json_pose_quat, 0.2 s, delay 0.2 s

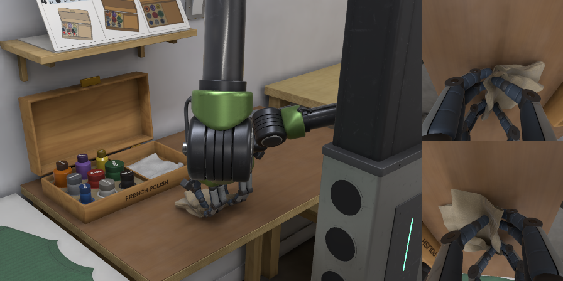R 322 -21 849, 10 13 -99, -99 -6 -10, 11, tips 0 -15 145, 12 13 146, -12 14 146. L 316 61 848, 11 -12 -99, 99 7 11, 0, tips 0 7 142, 12 -9 145, -12 -10 145. Base. Camera -586 820 1527, 70 -60 -39, -65 -76 1
{"right": {"position": [0.322, -0.021, 0.849], "rotation": [0.079, -0.728, 0.681, 0.008], "gripper": 0.011, "thumb": [0.000, -0.015, 0.145], "index": [0.012, 0.013, 0.146], "middle": [-0.012, 0.014, 0.146]}, "left": {"position": [0.316, 0.061, 0.848], "rotation": [0.081, 0.683, 0.726, -0.003], "gripper": 0.000, "thumb": [0.000, 0.007, 0.142], "index": [0.012, -0.009, 0.145], "middle": [-0.012, -0.010, 0.145]}, "base": [0.000, 0.000, 0.000]}

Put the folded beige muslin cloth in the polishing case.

{"right": {"position": [0.316, -0.021, 0.850], "gripper": 0.032, "thumb": [0.000, -0.026, 0.145], "index": [0.012, 0.025, 0.147], "middle": [-0.012, 0.025, 0.146]}, "left": {"position": [0.311, 0.060, 0.849], "rotation": [0.081, 0.683, 0.726, -0.004], "gripper": 0.030, "thumb": [0.000, 0.025, 0.145], "index": [0.012, -0.024, 0.146], "middle": [-0.012, -0.024, 0.146]}}
